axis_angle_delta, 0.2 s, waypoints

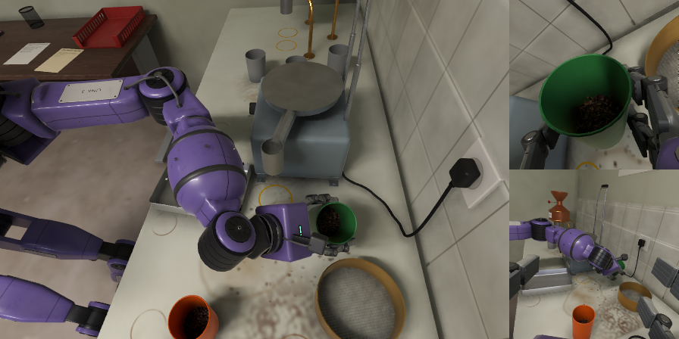R 517 -272 366, 43 90 -7, 89 -43 -11, 128. L 837 84 121, 69 46 -56, 16 -85 -51, 70. Camera 760 -175 628, -15 59 -79, 99 13 -9

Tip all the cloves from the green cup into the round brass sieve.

left position: 1.6 -1.5 0.4; rotation: 0.84 0.40 -0.36 9.1; gripper: 6.4
